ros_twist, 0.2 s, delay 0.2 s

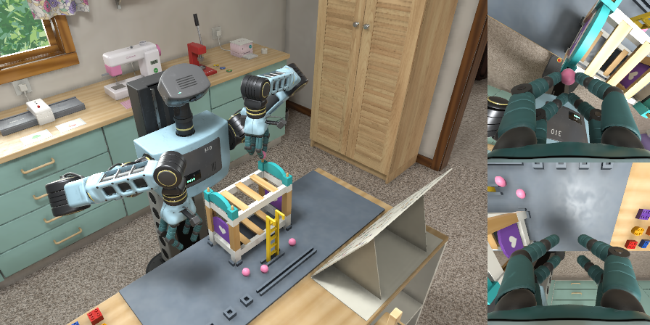R 411 -264 201, 0 0 -100, 0 -100 0, 25, tips 19 -21 131, 19 21 131, -19 21 131, -19 -21 131. L 315 98 261, -1 1 -100, 49 -87 -1, 16, tips 19 15 130, 19 -17 131, -19 -6 131, -19 4 131. Base. Camera 1069 -591 923, -63 53 -57, 66 75 -4

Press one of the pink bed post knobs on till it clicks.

right_twist: {linear: {x: 0.000, y: 0.000, z: 0.000}, angular: {x: 0.00, y: 0.00, z: 0.00}}
right_gripper: {position: 0.026}
right_thumb: {thumb_x: 0.000, thumb_y: 0.000, thumb_z: 0.000}
right_index: {index_x: 0.000, index_y: 0.000, index_z: 0.000}
right_middle: {middle_x: 0.000, middle_y: 0.000, middle_z: 0.000}
right_ring: {ring_x: 0.000, ring_y: 0.000, ring_z: 0.000}
left_twist: {linear: {x: 0.000, y: -0.001, z: -0.019}, angular: {x: 0.00, y: 0.00, z: 0.00}}
left_gripper: {position: 0.002}
left_thumb: {thumb_x: 0.000, thumb_y: 0.000, thumb_z: 0.000}
left_index: {index_x: 0.000, index_y: 0.000, index_z: 0.000}
left_middle: {middle_x: 0.000, middle_y: 0.000, middle_z: 0.000}
left_ring: {ring_x: 0.000, ring_y: 0.000, ring_z: 0.000}
cmd_vel: {linear: {x: 0.000, y: 0.000}, angular: {z: 0.00}}
